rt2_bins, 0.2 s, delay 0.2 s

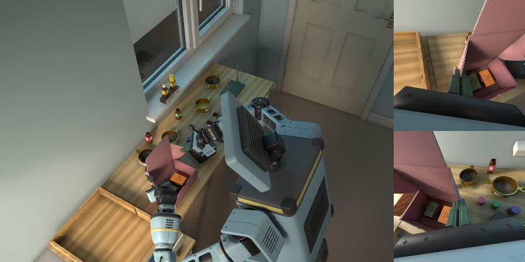R 560 -92 1023, 69 35 -64, 46 -89 0, 2. L 557 164 1023, 68 -36 -64, -47 -88 0, 2. Base. Camera -121 750 2362, 38 -55 -75, -85 -52 -6

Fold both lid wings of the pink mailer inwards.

0 127 137 129 128 128 92 255 127 120 129 127 128 165 255 128 128 128
